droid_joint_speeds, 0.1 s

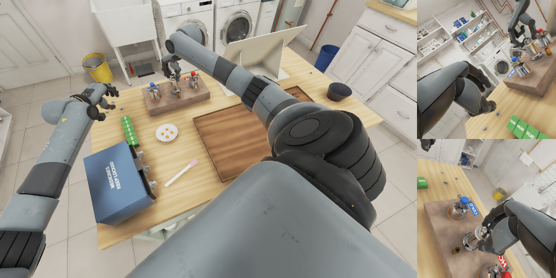R joints 43 45 -24 67 57 -61 -4, 727 -358 139, -1 1 -100, 96 27 -1, 32, tips 16 22 124, 26 71 125, 6 71 124, -13 40 66. L joints 51 14 -42 65 48 -29 -5, 744 -79 148, 33 -33 -88, -62 63 -47, 32, tips 17 -23 124, 26 -71 125, 6 -71 124, -15 -71 121. Torso joints 772. Base. Head -40 57. Camera 104 -46 634, 42 -36 -83, -65 -76 0

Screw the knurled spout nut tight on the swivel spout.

[0.25, -0.03, 0.01, -0.44, 0.59, -0.21, -1.05, 0.79, 0.000, 0.000, 0.000, 0.000, 0.000, 0.000, 0.000, -0.050, 0.000, 0.000, 0.000, 0.000, -0.01, 0.01, 0.01, 0.03, -0.03, -0.01, 0.02, 0.67, 0.000, 0.000, 0.000, 0.000, 0.000, 0.000, 0.000, 0.000, 0.000, 0.000, 0.000, 0.000, -0.003, 0.000, 0.000, 0.00, 0.00, 0.00]
